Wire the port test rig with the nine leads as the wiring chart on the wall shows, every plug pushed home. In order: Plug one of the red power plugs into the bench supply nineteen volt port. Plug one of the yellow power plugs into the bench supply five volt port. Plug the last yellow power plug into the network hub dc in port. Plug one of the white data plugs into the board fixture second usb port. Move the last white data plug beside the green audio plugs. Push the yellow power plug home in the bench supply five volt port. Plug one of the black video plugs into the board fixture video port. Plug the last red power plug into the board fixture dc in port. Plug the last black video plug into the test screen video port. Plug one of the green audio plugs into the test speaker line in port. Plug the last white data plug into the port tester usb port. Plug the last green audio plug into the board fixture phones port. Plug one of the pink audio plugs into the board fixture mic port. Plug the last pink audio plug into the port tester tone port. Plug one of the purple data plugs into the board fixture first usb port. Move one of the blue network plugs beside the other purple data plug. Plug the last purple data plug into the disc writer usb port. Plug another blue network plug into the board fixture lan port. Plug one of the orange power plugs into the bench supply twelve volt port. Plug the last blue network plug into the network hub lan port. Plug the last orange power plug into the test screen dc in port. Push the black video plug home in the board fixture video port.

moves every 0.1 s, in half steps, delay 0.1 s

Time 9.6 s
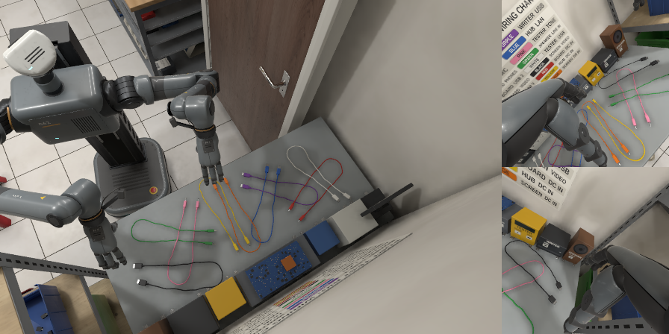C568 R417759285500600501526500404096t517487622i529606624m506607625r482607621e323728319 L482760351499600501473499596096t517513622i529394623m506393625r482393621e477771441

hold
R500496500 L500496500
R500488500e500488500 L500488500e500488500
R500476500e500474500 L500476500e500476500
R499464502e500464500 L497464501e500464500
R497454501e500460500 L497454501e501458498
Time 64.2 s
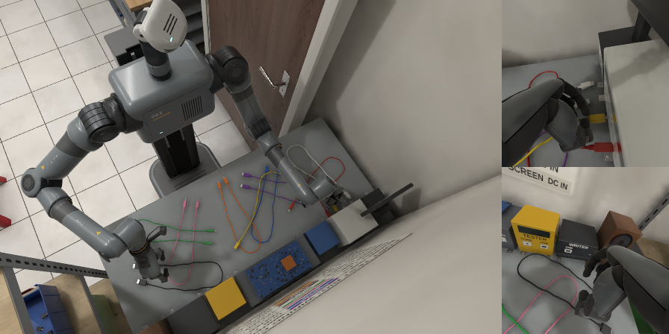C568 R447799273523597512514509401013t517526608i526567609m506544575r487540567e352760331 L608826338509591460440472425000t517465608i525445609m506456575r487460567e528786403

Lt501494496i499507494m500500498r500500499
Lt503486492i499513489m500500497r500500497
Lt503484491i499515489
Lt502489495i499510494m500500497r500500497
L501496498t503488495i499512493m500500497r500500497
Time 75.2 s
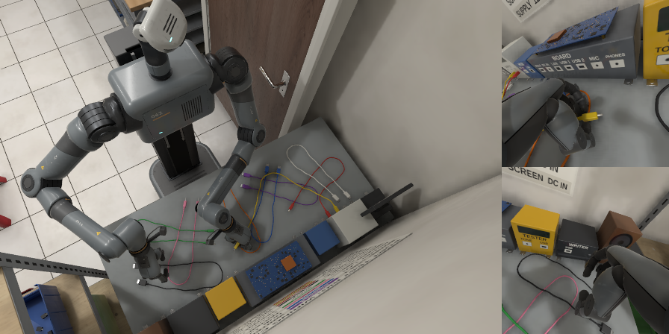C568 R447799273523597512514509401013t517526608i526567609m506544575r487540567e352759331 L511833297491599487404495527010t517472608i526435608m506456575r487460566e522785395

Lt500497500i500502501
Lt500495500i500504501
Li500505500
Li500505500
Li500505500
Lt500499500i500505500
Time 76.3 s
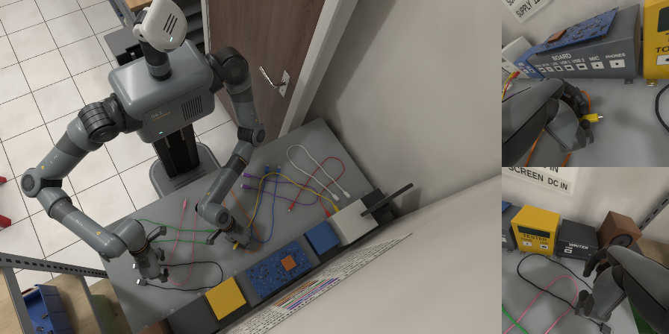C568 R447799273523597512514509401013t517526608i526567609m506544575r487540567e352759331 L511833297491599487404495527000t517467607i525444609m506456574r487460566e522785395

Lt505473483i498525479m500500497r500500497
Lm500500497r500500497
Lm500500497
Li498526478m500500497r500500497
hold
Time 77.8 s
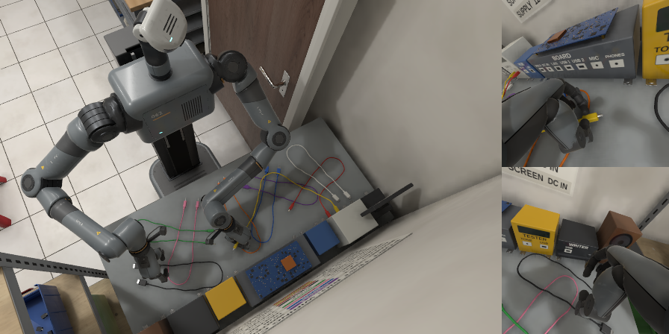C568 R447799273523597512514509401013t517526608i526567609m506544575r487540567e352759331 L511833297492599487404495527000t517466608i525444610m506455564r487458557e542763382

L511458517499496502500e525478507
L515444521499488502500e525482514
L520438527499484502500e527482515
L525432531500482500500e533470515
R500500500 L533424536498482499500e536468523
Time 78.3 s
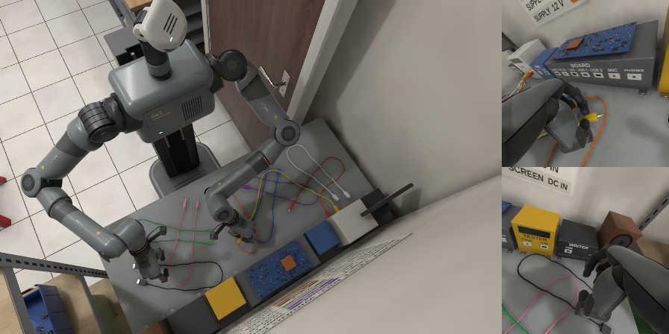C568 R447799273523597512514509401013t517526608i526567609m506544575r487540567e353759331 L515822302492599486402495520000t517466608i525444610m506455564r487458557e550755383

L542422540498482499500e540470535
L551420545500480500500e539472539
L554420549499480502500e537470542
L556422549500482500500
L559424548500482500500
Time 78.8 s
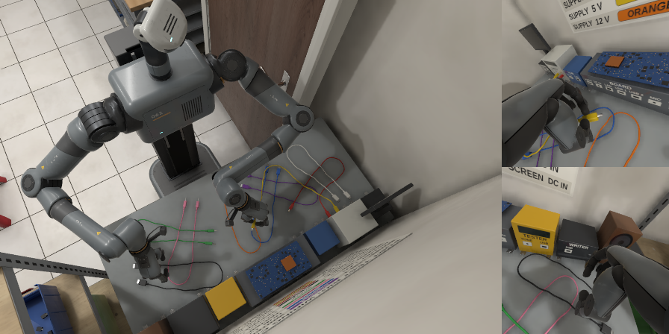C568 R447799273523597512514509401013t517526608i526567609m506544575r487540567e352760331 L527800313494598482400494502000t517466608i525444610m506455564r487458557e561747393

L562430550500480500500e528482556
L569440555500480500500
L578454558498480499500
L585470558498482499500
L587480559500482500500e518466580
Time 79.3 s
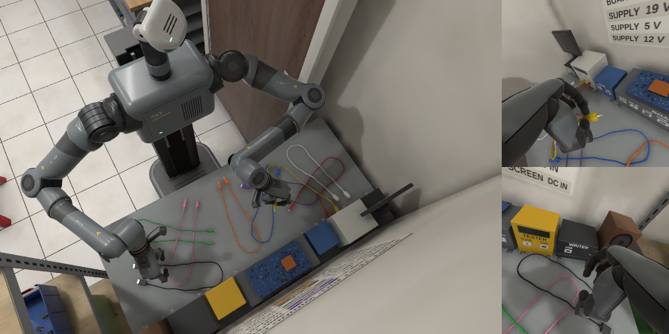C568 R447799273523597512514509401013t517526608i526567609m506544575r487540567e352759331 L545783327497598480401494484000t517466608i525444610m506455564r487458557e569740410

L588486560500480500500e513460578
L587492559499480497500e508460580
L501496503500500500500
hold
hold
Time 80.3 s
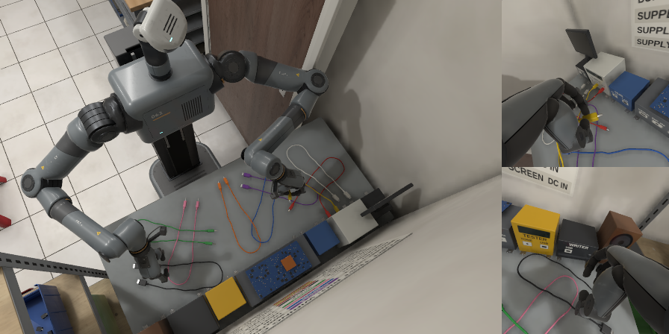C568 R448799273523597512514509401013t517526608i526567609m506544575r487540567e353759331 L555781334499598479403494476000t517466608i525444610m506455564r487458557e571737419

L497548473497494497500
L497556469497494497500
L497562464496494494500
L497568463496494494500e482530463
L497570463497492497500e480528462
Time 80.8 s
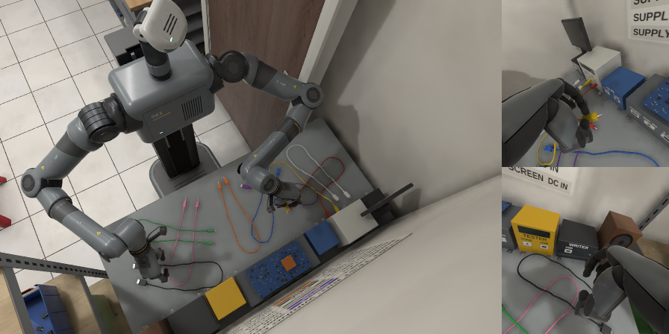C568 R447799273523597512514509401013t517526608i526567609m506544575r487540567e353759331 L555796325505597476404497471000t517466608i525444610m506455564r487458557e567746411

L497564464497492497500i498526476r500499499e478530463
L498554471496494494500e479526471
L499530485
hold
L499500502
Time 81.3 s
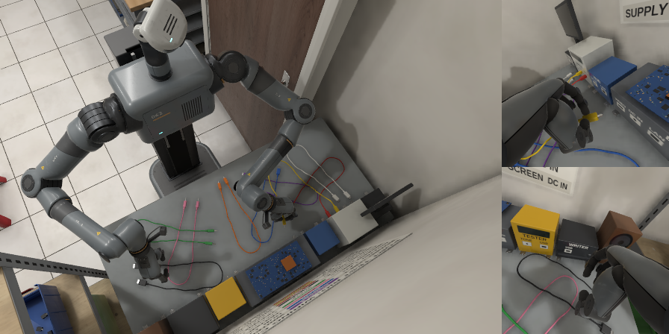C568 R447799273523597512514509401013t517526608i526567609m506544575r487540567e352759331 L554811317510596475406500465000t517466608i525444610m506455564r486457556e562752402

hold
hold
Le496512505
Le480546514
Le464572520
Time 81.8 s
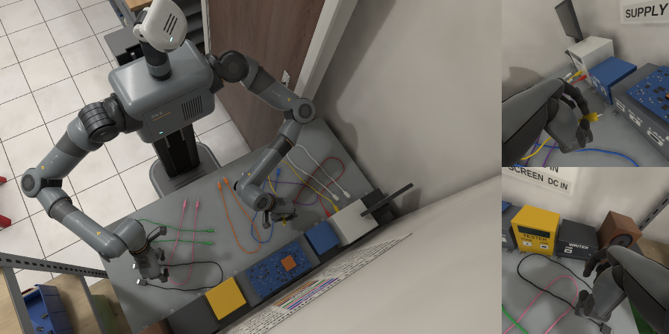C568 R447799273523597512514509401013t517526608i526567609m506544575r487540567e352759331 L554811317510596474406500465000t517466608i525444610m506455564r486457556e562753403

Le453578521
L500500500e446576518
Le441570514
Le436566510
Le429562507
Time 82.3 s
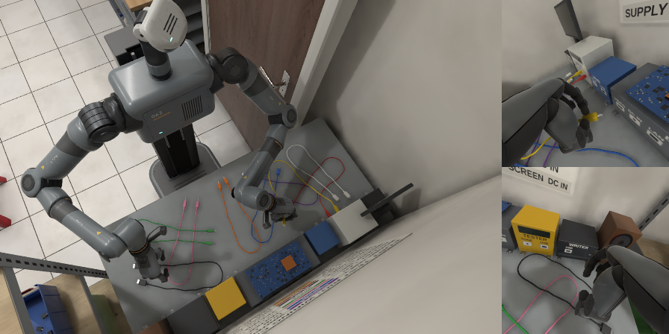C568 R447799273523597512514509401013t517526608i526567609m506544575r487540567e352759331 L554811317509596474406500466000t517466608i525444610m506455564r486457556e549773407

Le424556503
Le427544500
L499502502
hold
hold
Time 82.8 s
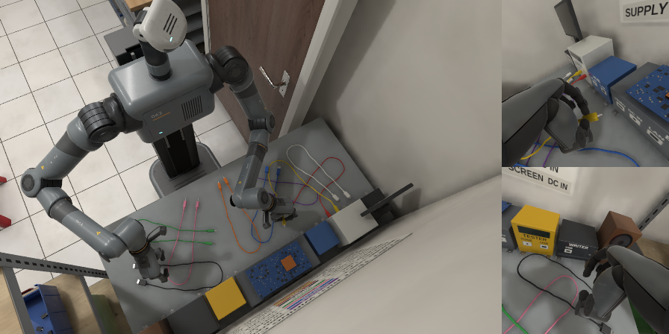C568 R447799273523597512514509401013t517526608i526567609m506544575r487540567e353759331 L554811317509596474406500465000t517466608i525444610m506455564r486457556e532786408

Le494504498
hold
L504498506
L517498517500502500500
L530498529499504502500
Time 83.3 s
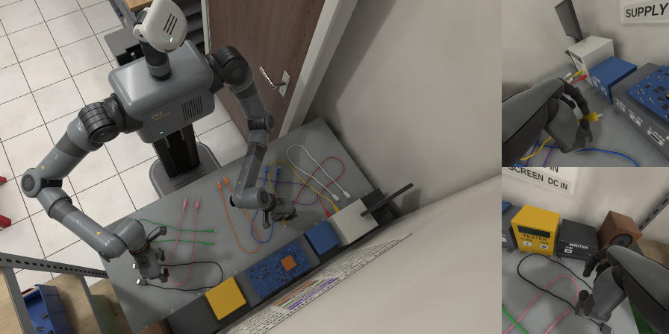C568 R447799273523597512514509401013t517526608i526567609m506544575r487540567e352760331 L555811318510596474406500465000t517466608i525444610m506455564r486457556e531786409

L539498539
L545496545501502503500
L549494551501500503500
L553494557501496503500t506473483e520492553
L561492564499492502500
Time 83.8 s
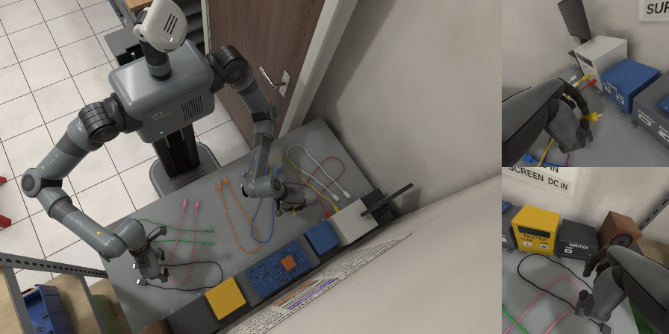C568 R448799273523597512514509401013t517526608i526567609m506544575r487540567e352760331 L564810327507596474405498467000t517466608i525444610m506455564r486457556e535787420

L565492570499488502500
L566494573502484501500
L563504565502480501500e508494535
R500500500 L554520549499478502500e504496523
L532532517499476502500
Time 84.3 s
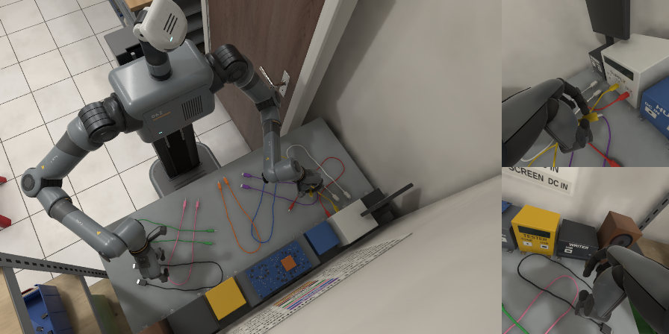C568 R447799273523597512514509401013t517526608i526567609m506544575r487540567e352759331 L583809347509596475411497455000t517466608i525444610m506455564r486457556e538785433

L499538470502474501500
L474538434502474501500
L471534426500476500500
L475530437499480502500
L482524452499482502500
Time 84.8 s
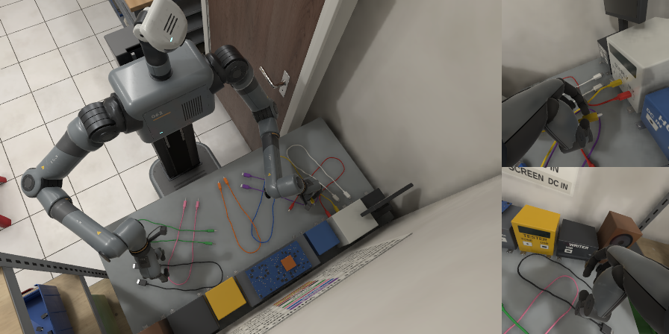C568 R447799273523597512514509401013t517526608i526567609m506544575r487540567e353759331 L583819339513597478423496436000t517466608i525444610m506455564r486457556e535786419

L489516468497486501500
L495506485
L497500497500498500500
hold
L500500500
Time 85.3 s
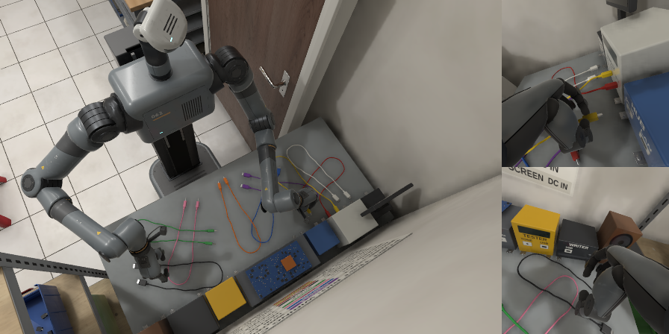C568 R448799273523597512514509401013t517526608i526567609m506544575r487540567e353759331 L580823332514597479431495428000t517466608i525444610m506455564r486457556e532786409

hold
L507502492500502500500
L516504480501502503500
L519506473503502503500
L518506475505504504500
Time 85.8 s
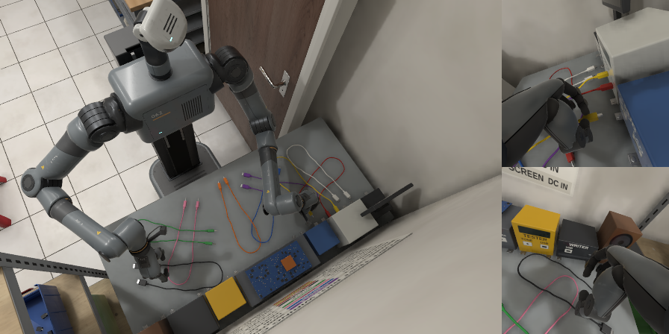C568 R447799273523597512514509401013t517526608i526567609m506544575r487540567e353759331 L582824329513597480430494429000t517466608i525444610m506455564r486457556e533785407

L515504478503504503500e513484477
L512502481503504503500
L510500485
L509500488504502501500
L506500490504502501500i498526475
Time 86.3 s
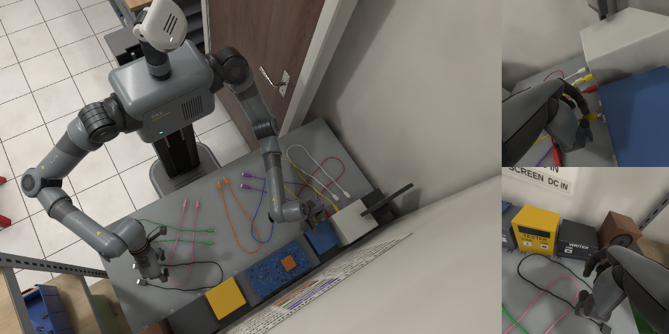C568 R448799273523597512514509401013t517526608i526567609m506544575r487540567e353759331 L586825323510598483428495431000t517466608i525444610m506455564r486457556e535781400

L506500490
L506500490
L506498490
hold
L501500492
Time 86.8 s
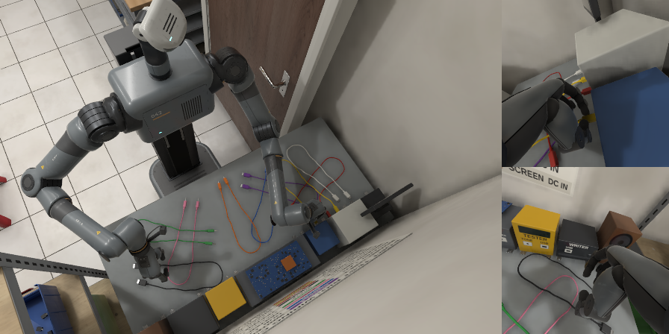C568 R447799273523597512514509401013t517526608i526567609m506544575r487540567e353759331 L587825322509598484428496431000t515466608i525445609m506455564r486457556e536779396

L501500492
R499502497
L500498494t510473483
hold
L500500496
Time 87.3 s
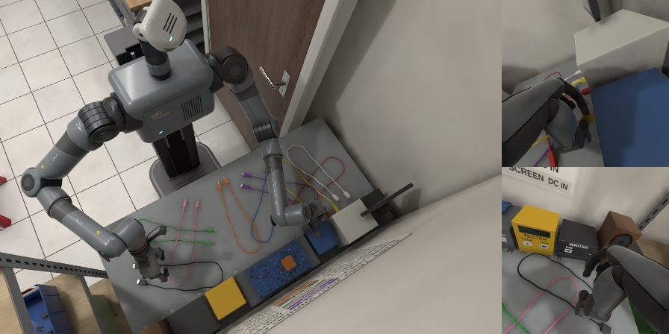C568 R447799273523597512514509401013t517526608i526567609m506544575r487540567e352759331 L587825321509598484428496431000t514466608i525445609m506455564r486457556e536779396

L495500502
L491498512
L488498521
R501498503 L484496530
R501498503 L483494534
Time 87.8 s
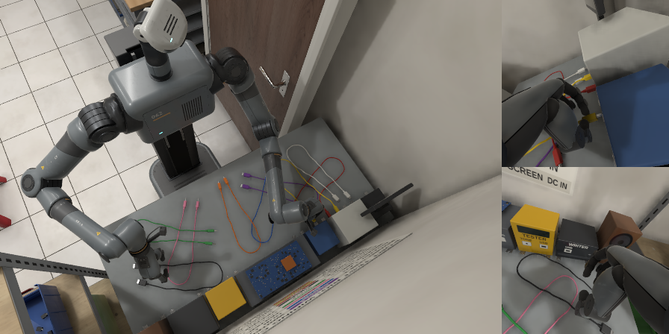C568 R447799273523597512514509401013t517526608i526567609m506544575r487540567e352759332 L585825324509598484427495431000t515466608i525445609m506455564r486457556e535781399

L487494529
L494498515
L499500504
hold
hold
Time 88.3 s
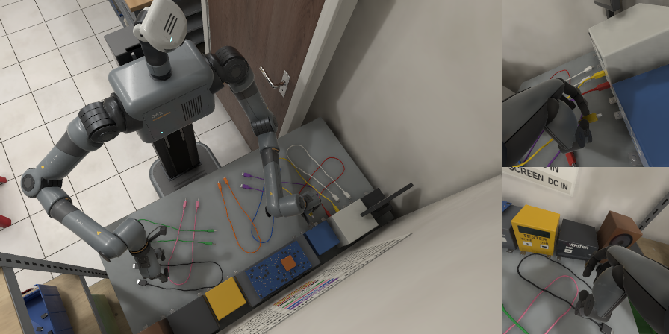C568 R448799273523597512514509401013t517526608i526567609m506544575r487540567e352759331 L583824329509598484427495431000t515466608i525445609m506455564r486457556e534784405

L505502491500502500500t509473481
L511506483497504501500
L512508481497504501500
L511506483498504499500
L508502484498504499500
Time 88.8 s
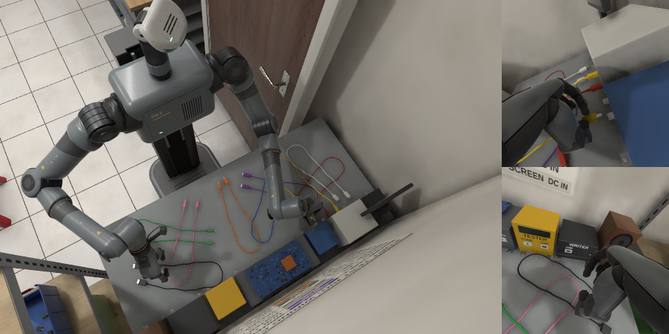C568 R448799273523597512514509401013t517526608i526567609m506544575r487540567e353759331 L585825326508598483426494433000t515466608i525445609m506455564r486457556e535782403

L507502488498504499500e510492497
L506500490498504499500
L507500492498504499500
L505500491
L505500491
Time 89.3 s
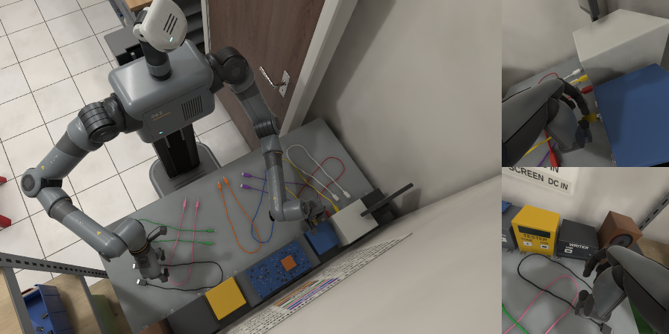C568 R448799273523597512514509401013t517526608i526567609m506544575r487540567e353759331 L587825323508598481423494436000t515466608i525445609m506455564r486457556e536781401

L504500489
L504498489
L502498488t510472481
R501502498
R499502497 L502500490498502499500
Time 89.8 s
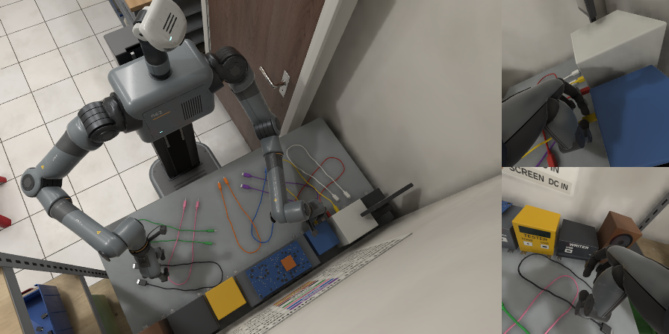C568 R448799273523597512514509401013t517526608i526567609m506544575r487540567e353759331 L587825321508598481424494436000t515466609i525445609m506455564r486457556e536780399

hold
hold
L504498484
L505496481
L507496477t507473481i498525479
